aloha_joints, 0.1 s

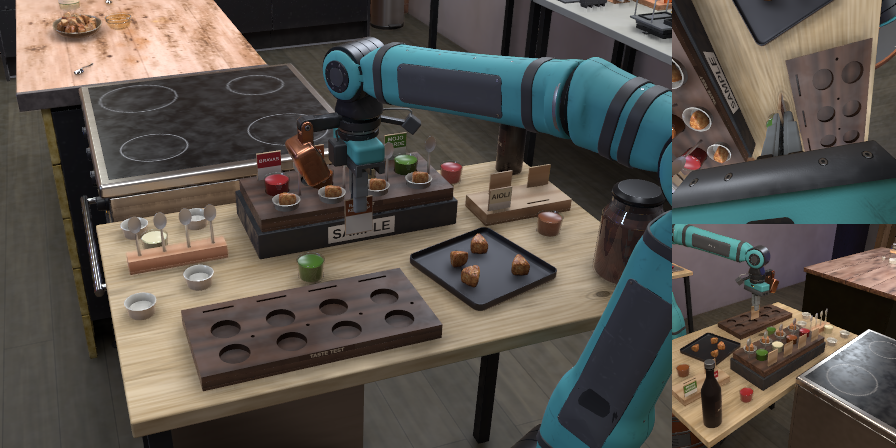R joints -19 -18 116 0 83 -64, 440 133 963, -2 -1 -100, -99 11 2, 3. Camera -599 651 1587, 79 -36 -50, -42 -91 0
[-0.339, -0.321, 2.030, -0.002, 1.450, -1.122, 0.02]

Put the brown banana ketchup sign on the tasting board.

[-0.484, -0.284, 2.006, 0.013, 1.441, -0.989, 0.04]
